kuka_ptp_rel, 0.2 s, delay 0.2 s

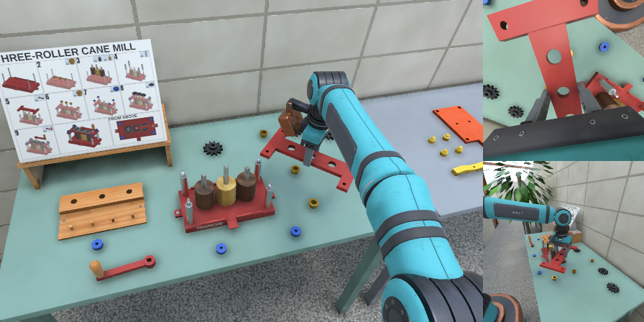R joints 36 -3 101 0 81 -56, 517 -334 176, 0 -1 -100, -33 94 0, 52. Camera 127 289 869, 51 -47 -72, -65 -76 4

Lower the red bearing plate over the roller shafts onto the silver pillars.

PTP_REL {A1 -5.25, A2 0.12, A3 -1.98, A4 -0.06, A5 1.42, A6 -5.79}
GRIP(41.6)
